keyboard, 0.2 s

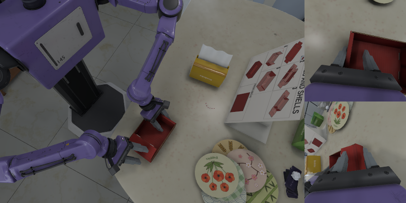R -39 748 114, 78 63 -7, -49 53 -69, 48. L 55 794 257, 49 79 -36, -57 -2 -82, 49. Base. Camera 814, 1 91 42, 100 -1 0

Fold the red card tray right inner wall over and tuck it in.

R> d9 f7 w3 k2 x12
